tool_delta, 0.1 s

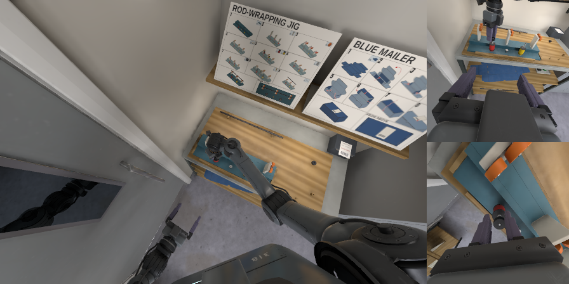R 9 849 249, 0 100 0, 83 0 55, 31. L -111 757 -49, 47 42 78, 86 0 -51, 94. Base. Camera 957, 0 93 36, 100 0 0

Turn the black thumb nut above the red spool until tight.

R478499501500500500499 L500500499 B500500500
